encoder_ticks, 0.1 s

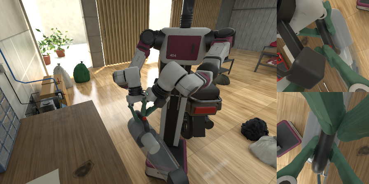R joints 29 20 99 -147 108 154, 482 -161 226, 25 21 -94, 68 -73 2, 12. L joints 68 -9 40 -148 93 -121, 514 -130 293, -6 -45 -89, -50 78 -36, 0. Torso joints 887. Camera 952 -35 639, -84 -24 -48, -27 96 -1
2374,2274,3169,378,3272,3798,12,2824,1946,2498,366,3107,668,0,887

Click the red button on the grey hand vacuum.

2364,2283,3186,396,3258,3806,0,2820,1950,2526,368,3130,677,0,887
